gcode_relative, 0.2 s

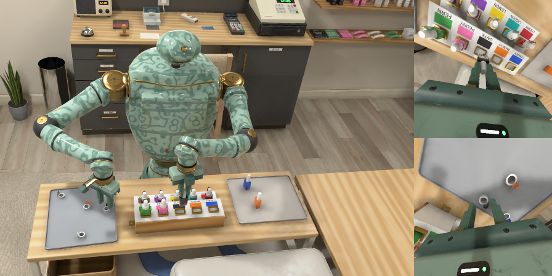R 445 -265 53, 1 0 -100, -63 -78 0, 34. L 523 20 172, -1 0 -100, -25 97 0, 14. Base. Camera 1553 -163 1268, -76 18 -62, 15 98 9

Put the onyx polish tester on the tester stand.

T2 G91 G1 X0.8 Y-7.3 Z-14.9 A-0.1 B-0.2 C-8.0 S0.0
